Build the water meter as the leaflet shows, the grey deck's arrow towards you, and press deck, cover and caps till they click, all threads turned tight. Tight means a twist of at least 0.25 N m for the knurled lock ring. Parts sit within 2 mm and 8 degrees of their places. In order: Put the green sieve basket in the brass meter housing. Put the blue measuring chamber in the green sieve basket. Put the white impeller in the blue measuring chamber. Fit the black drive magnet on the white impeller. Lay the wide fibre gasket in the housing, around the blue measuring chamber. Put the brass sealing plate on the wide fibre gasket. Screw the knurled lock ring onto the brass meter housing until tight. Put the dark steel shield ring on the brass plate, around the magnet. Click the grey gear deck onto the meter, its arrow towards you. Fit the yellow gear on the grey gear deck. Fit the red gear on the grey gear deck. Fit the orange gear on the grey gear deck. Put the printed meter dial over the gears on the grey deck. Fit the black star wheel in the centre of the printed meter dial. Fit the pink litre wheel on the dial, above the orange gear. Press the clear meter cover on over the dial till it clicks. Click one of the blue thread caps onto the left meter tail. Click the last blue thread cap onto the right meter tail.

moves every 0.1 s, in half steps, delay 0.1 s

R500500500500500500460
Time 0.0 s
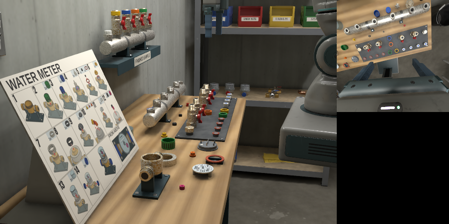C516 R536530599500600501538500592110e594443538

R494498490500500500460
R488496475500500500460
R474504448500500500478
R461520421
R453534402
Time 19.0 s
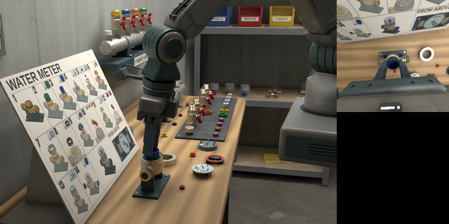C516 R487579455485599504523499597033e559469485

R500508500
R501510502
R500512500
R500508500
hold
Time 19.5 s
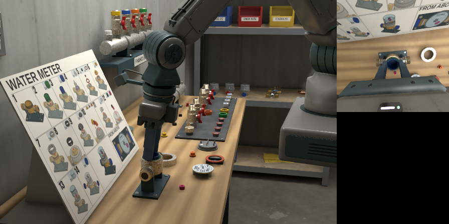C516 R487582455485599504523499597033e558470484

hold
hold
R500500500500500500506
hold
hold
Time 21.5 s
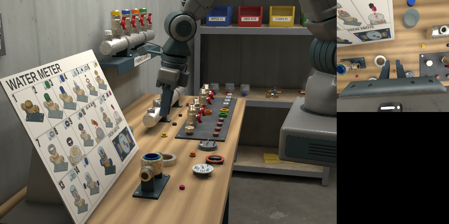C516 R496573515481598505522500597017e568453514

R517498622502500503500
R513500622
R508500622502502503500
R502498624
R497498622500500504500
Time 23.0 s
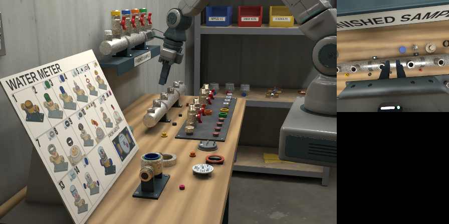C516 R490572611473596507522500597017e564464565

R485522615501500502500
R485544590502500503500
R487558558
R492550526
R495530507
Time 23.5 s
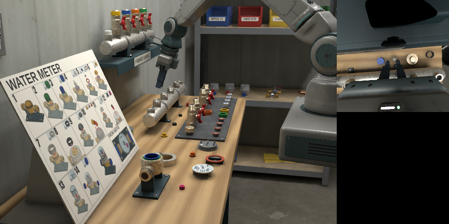C516 R487583632472596507523500597017e559478579

R497516499
R497508499
R500504500
hold
hold
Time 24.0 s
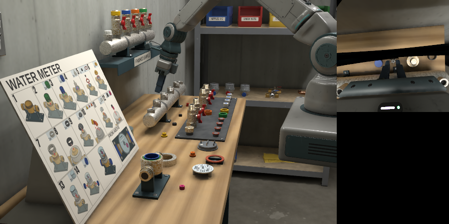C516 R487585632471596507523499597017e558479580

hold
hold
R498510501498500501500e493508500
R496522500e489516504
R494532501
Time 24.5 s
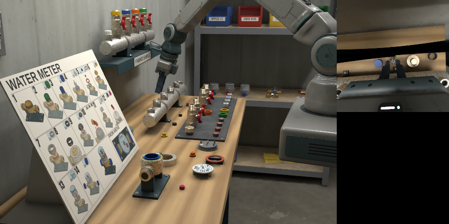C516 R486588632471595507522500597017e557481580

R495530503
R497524502
R497516502
hold
R500502500
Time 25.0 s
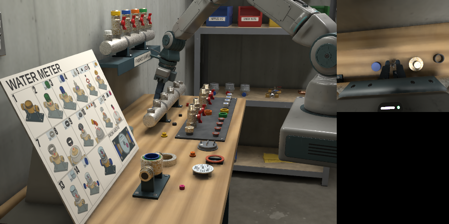C516 R485593632471595507523500597017e555484582

R502500499500500500490
hold
R500500500
hold
hold
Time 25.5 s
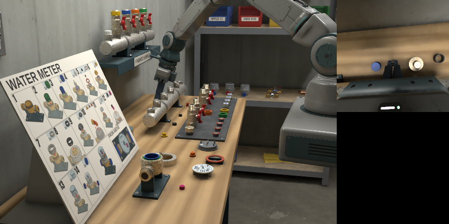C516 R485593632471595507523500597005e555484582

hold
R503476498
R507448496
R511412491
R514392480
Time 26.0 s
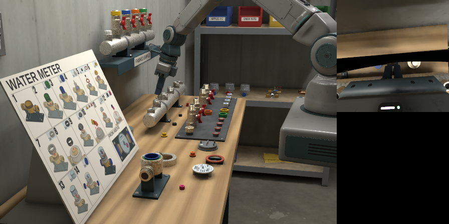C516 R487580631471595507523500597005e558478578

R509396448
R504418415
R493452388
R487480378
R483496371
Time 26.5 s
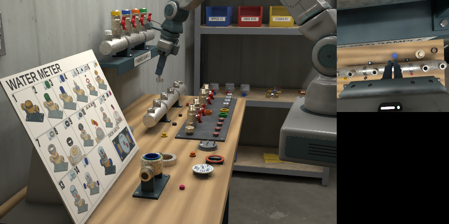C516 R486565605471595507523500597005e564462561

R485500370
R485500370
R484498373
R483498371
R485500370
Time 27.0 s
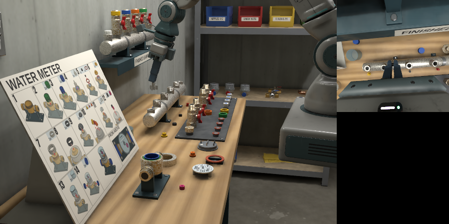C516 R482565570471595507522500597005e565456543

R485500370
R483500371
R488498371
R492498371
R498498372
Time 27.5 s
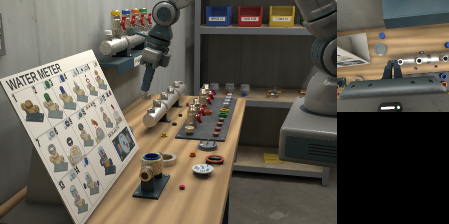C516 R479564535471595507522500597005e565454526

R504500371
R508500370
R513500370
R513498370
R513498370
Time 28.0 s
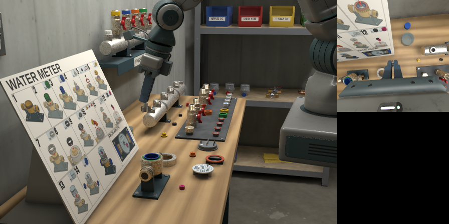C516 R481564503471595506522500597005e567454509

R514500372
R516500371
R516502371
R513504375
R510520390e500528436
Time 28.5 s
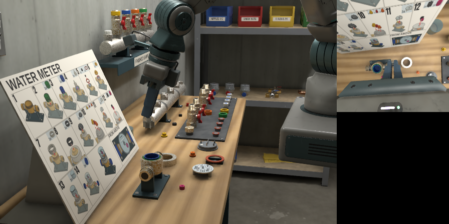C516 R485565468471596506523500597005e569458493

R510534413
R507534448
R501526481
R499516498
R500510500
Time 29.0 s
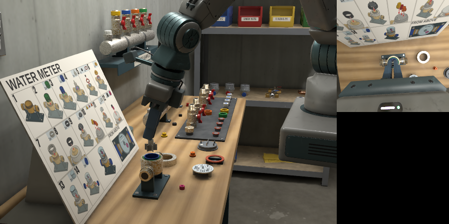C516 R486572456471596506522500597005e567464484

hold
hold
hold
R500500500
hold
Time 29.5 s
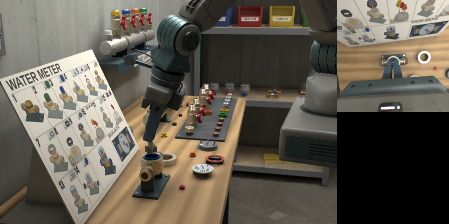C516 R486573456471596506522501597005e567464484

hold
hold
R501502502
R503504501
R502506499503500501500
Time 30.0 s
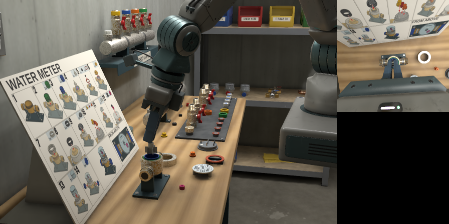C516 R487573456471596506522501597005e567464484

R500508500
R500510500500500500500
R501512502
R501512502
R500510500
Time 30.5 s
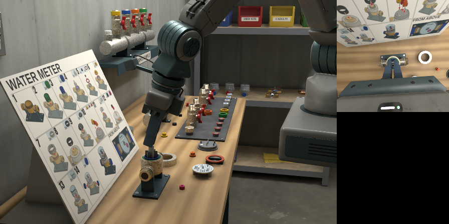C516 R487576456471595507522500597005e566466482

R500510500
R500510500
R500512500
R500510500
R501510502
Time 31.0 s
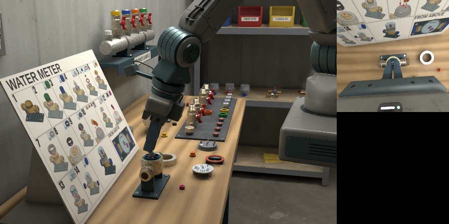C516 R486579456471595507522500597005e565467481

R501510502
R500508500
R500504500
hold
hold
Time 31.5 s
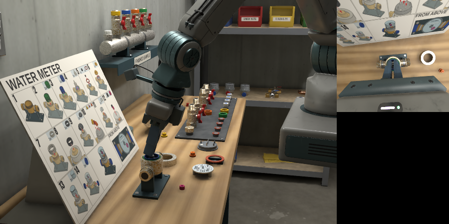C516 R487580456471595507522500597005e564468481

R500500500500500500508
hold
hold
hold
hold
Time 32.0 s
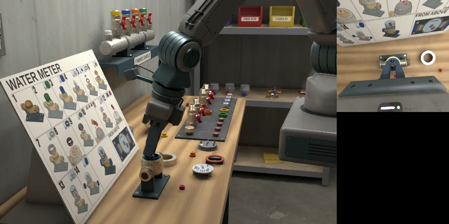C516 R487580456471595507522500597013e564468481

hold
R502484508
R503468521500502500512
R507472556499506498500
R512488592498510497500
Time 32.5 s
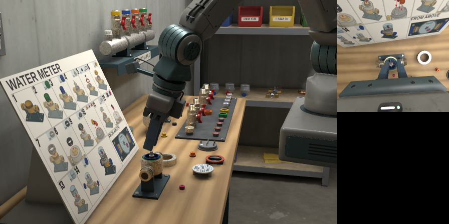C516 R487576461471596507524500597025e566464485

R515500614498512497500
R517504622500514496500
R518508623500516496500
R516510624500516496500
R516508624498518497500
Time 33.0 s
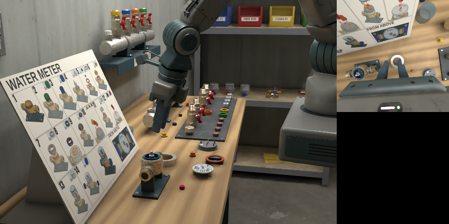C516 R491577493476597509537500593025e566458499

R518508623497518495500
R518508623499518494500
R518508623499518494500
R517508622497518495500
R516508624498520497500
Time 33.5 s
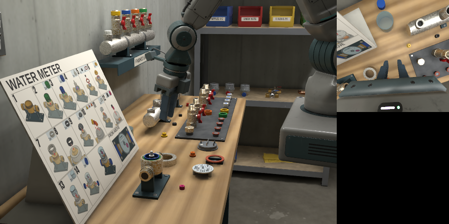C516 R496580526482598510552500586025e564455515

R516508624498518497500
R517510622497516495500
R517514622498516497500
R515520618498514497500
R511534595498512497500
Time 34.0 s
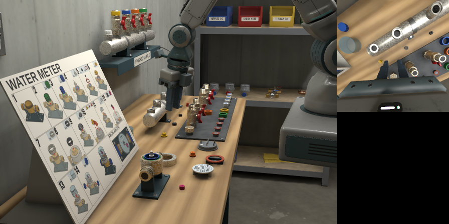C516 R500583559487599511564500577025e560457532

R506548570499510498500
R503544537
R502530515500502500500
R501516502
R500508500
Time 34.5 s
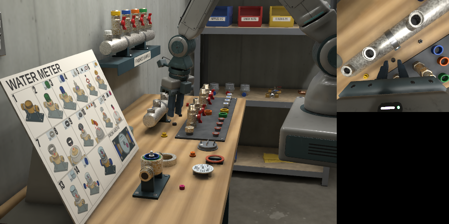C516 R501592569489599510568500573025e553463540

hold
R500500500
hold
hold
hold
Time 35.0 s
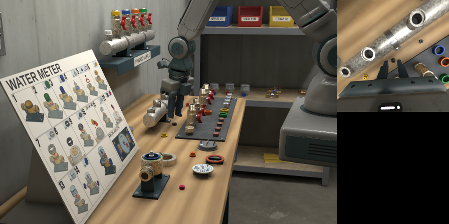C516 R501593569489599510568500574025e553463540

R498508501
R498518504500502500500
R498526504
R499528503
R499522503
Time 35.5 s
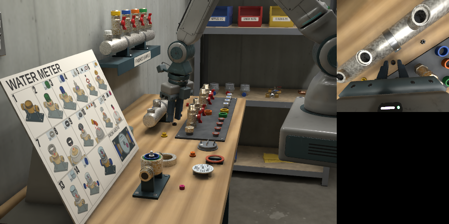C516 R501598570489599510568500573025e550466541

R499516503
hold
hold
R500500500500500500486
hold
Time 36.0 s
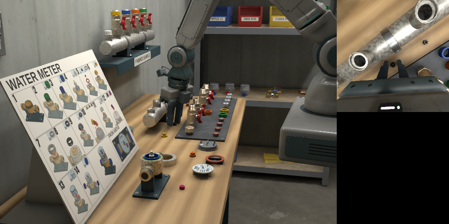C516 R501600570489599510568500573014e549467542

hold
hold
hold
hold
R501478497
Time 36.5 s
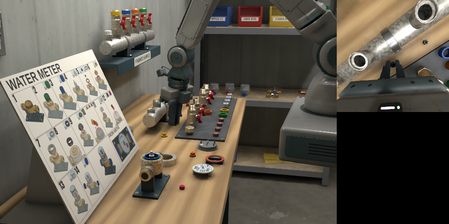C516 R501600570489599510568500573014e549467542

R501454490
R500430463
R496424433
R491440404
R488464387
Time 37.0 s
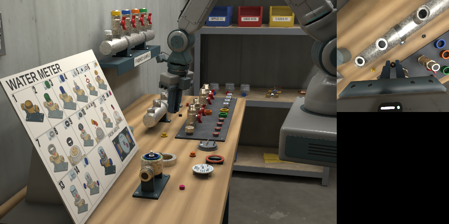C516 R500584557488599510568500573014e558458530

R486480379
R484486376
R484488376
R484488376
R484486376
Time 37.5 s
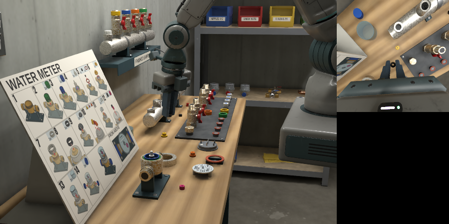C516 R496580524489599511568500573014e562457512

R484486376
R482488377
R482488377
R484488376
R484486376
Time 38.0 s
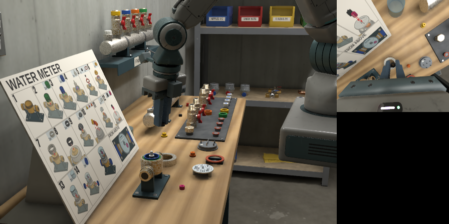C516 R491576490489599510568500573014e563460496

R484488376
R483490378
R484496389
R488500408
R492508442
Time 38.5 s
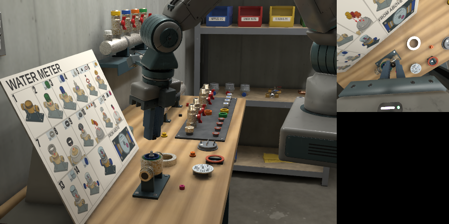C516 R487574460489599510568500573014e562468483

R497514474
R498512492
R501508497
hold
R500500500
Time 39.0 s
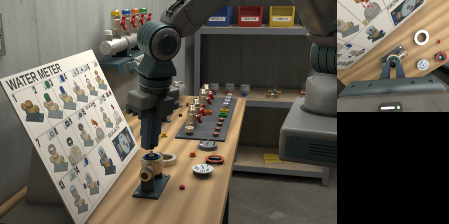C516 R487577456489599510568500573014e561471480

hold
hold
hold
hold
hold
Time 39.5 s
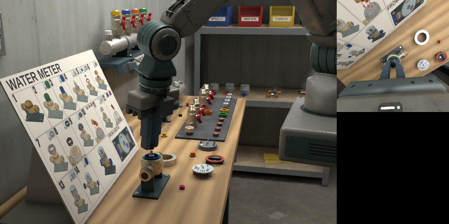C516 R487577456489599510568500573014e561471480

R501500502
R502504503
R502506503
R501508502
R500510500
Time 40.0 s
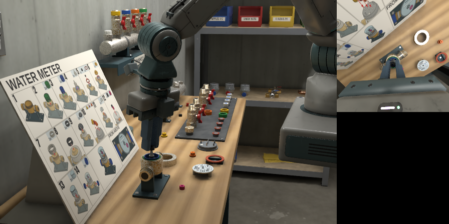C516 R487578456489599510568500573014e561471480

R500510500
R502510499
R502510499
R500508500
hold
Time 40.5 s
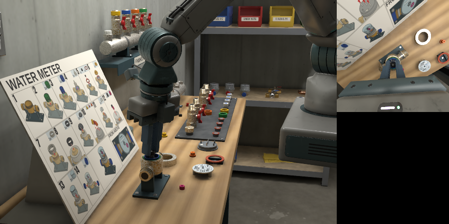C516 R487580456489599510568500573014e560472480

hold
hold
R500500500500500500506
hold
hold
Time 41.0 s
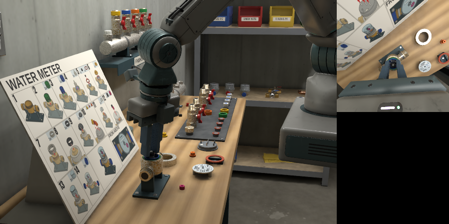C516 R487581456489599510568500573020e560472480

hold
hold
hold
R504480502
R509462508499498498538
